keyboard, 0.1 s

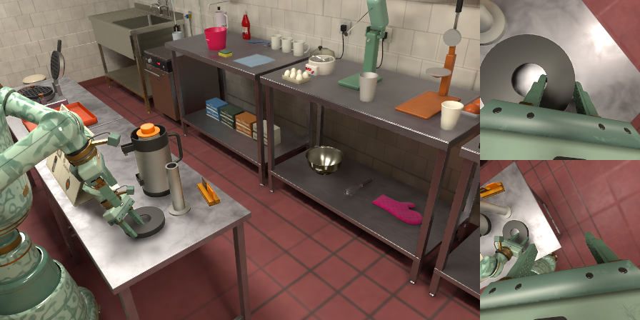R -358 561 804, 30 94 13, 37 1 -93, 88. L -421 892 1042, 50 86 -11, -24 1 -97, 49. Base. Camera 925, -3 52 85, 100 6 0

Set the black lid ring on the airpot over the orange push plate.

L> f2 w1 x12
